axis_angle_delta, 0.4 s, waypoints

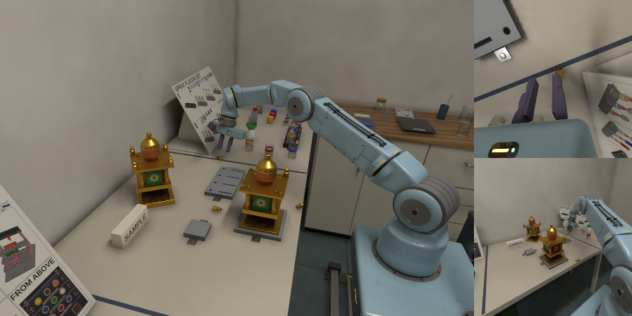R 677 -337 58, 15 24 -96, 98 -16 12, 24. Base. Camera 347 725 590, 22 -86 -46, -96 -26 3

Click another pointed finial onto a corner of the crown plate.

position: 1.8 -1.5 -1.6; rotation: -1.00 0.03 -0.01 3.8
base: 0.0 0.0 0.0
